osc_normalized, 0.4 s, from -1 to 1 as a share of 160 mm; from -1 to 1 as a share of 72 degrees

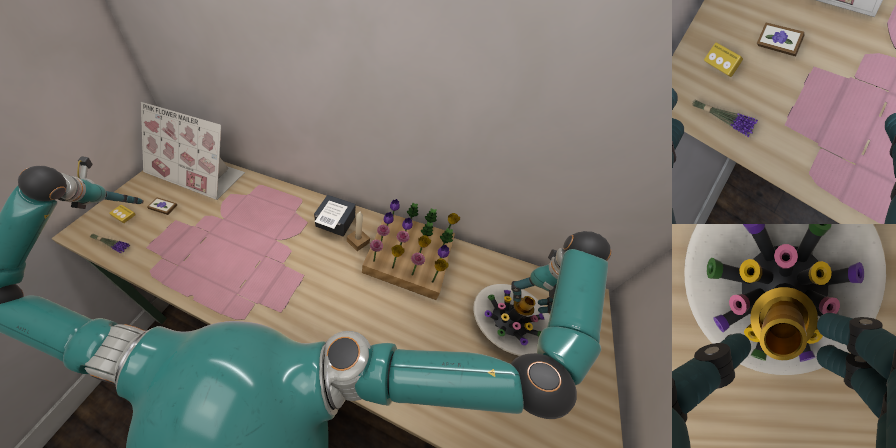R 316 -692 150, 0 1 -100, -27 -96 -1, 42, tips 0 -30 145, 12 29 147, -12 29 147. L 457 465 302, 60 23 -77, 8 -97 -23, 126, tips 0 75 145, 12 -74 147, -12 -74 147. Base. Camera -89 -236 898, 64 8 -76, 10 -100 -2

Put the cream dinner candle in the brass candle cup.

[0.000, 0.002, 0.239, -0.009, -0.106, -0.001, 0.34, 0.000, 0.000, 0.000, 0.000, 0.000, 0.000, 0.000, 0.000, 0.000, 0.000, 0.000, 0.000, 0.000, 0.000, 0.000, -1.00, 0.000, 0.000, 0.000, 0.000, 0.000, 0.000, 0.000, 0.000, 0.000, 0.000, 0.000, 0.000]
